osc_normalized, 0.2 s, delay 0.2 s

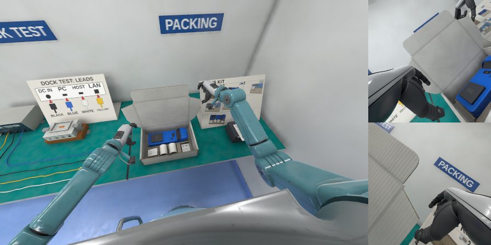R 634 -218 235, 50 20 -84, 84 13 53, 43, tips 15 7 125, 15 86 125, 6 44 74. L 499 157 149, 47 -15 -87, -85 19 -49, 43, tips 15 -7 125, 15 -86 125, 6 -44 74. Base. Head -12 50. Camera 114 -15 656, 63 -13 -77, -20 -98 0

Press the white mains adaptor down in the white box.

[0.000, 0.000, 0.000, 0.000, 0.000, 0.000, 0.10, 0.000, 0.000, 0.000, 0.000, 0.000, 0.000, 0.000, 0.000, 0.000, -0.057, -0.164, -0.146, 0.025, 0.006, 0.008, 0.10, 0.000, 0.000, 0.000, 0.000, 0.000, 0.000, 0.000, 0.000, 0.000, 0.000, 0.000, 0.000, 0.000, 0.000]
